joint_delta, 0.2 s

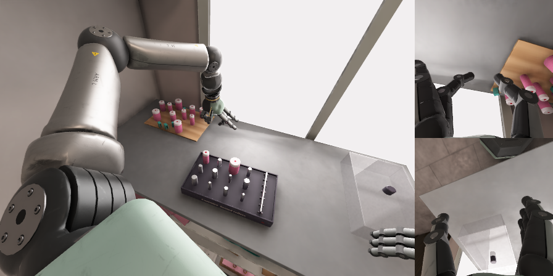R joints 129 48 -124 122 -74 20 69, 453 -252 149, 0 0 -100, 0 100 0, 126, tips 0 -75 145, 23 74 147, 0 74 147, -23 74 147. L joints 121 54 -130 91 -68 8 61, 601 420 111, 20 6 -98, -42 91 -3, 35, tips 0 28 145, 23 -100 132, 0 -25 146, -23 -100 132. Torso joints 637. Base. Head 40 44. Camera 118 54 588, 55 47 -69, 65 -76 0

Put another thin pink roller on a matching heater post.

R499500499500501498500500 L477528510422496505405501t500500500i500496497m500499500r500497497 T501 B500500500
